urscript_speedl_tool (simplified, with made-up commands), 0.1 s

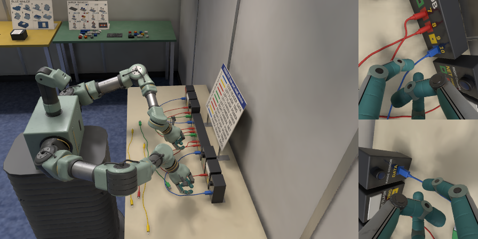R 99 1025 850, 58 81 -3, -81 58 10, 24, tips 0 28 103, 13 8 146, -14 8 147. L 60 1026 1141, 55 81 22, 77 -59 23, 24, tips 0 -28 102, 13 -8 146, -14 -8 147. Base. Camera 1127, 2 60 80, 100 -4 0

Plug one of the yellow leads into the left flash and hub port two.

right: speedl(in_tool([0.078, 0.056, -0.069, 0.16, 0.47, 0.47]), a=5)
right: rq_move(212)
right: set_thumb([0.000, 0.000, 0.000])
right: set_index([0.000, 0.000, 0.000])
right: set_middle([0.000, 0.000, 0.000])
left: speedl(in_tool([0.065, -0.058, -0.071, -0.11, 0.41, -0.58]), a=5)
left: rq_move(212)
left: set_thumb([0.000, 0.000, 0.000])
left: set_index([0.000, 0.000, 0.000])
left: set_middle([0.000, 0.000, 0.000])
set_base([0.000, 0.000, 0.00])
